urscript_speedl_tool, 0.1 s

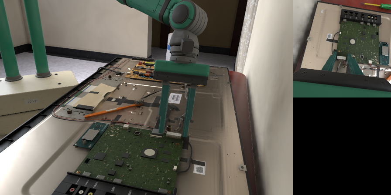R 75 319 485, -10 91 -39, -97 0 26, 47. Camera 377, 1 43 90, 100 -3 0

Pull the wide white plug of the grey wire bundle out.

speedl(in_tool([-0.019, -0.006, -0.005, 0.01, 0.00, -0.03]), a=5)
rq_move(162)
